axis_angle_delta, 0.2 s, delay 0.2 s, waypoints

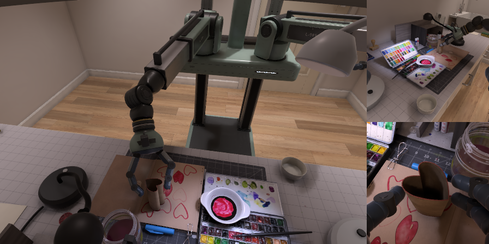R 819 -213 89, 69 31 -65, 42 -91 1, 51, tips 0 -35 146, 12 34 147, -12 34 147. L 549 345 312, 58 -80 -15, -80 -59 4, 126, tips 0 75 145, 12 -74 147, -12 -74 147. Camera 1103 -85 561, -76 -13 -64, -17 99 0

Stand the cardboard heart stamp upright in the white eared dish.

right position: -0.1 0.1 -0.2; gripper: 3.9; thumb: 0.0 0.7 0.0; index: 0.0 -0.7 0.0; middle: 0.0 -0.7 0.0
left position: 0.0 0.0 0.0
